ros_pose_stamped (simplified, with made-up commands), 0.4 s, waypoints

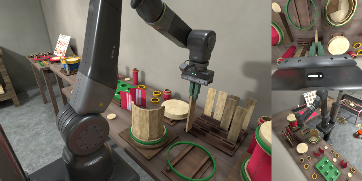R 500 -98 1083, 0 0 -100, 1 100 0, 7. Base. Camera -60 -371 1401, 59 67 -44, 74 -67 -2
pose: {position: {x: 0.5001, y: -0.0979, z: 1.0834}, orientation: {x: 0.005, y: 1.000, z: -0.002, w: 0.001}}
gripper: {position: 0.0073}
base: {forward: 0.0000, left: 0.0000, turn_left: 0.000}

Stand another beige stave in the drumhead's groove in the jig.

pose: {position: {x: 0.4536, y: -0.0383, z: 1.0809}, orientation: {x: -0.241, y: 0.971, z: -0.002, w: -0.002}}
gripper: {position: 0.0003}
base: {forward: -0.0001, left: 0.0002, turn_left: 0.000}
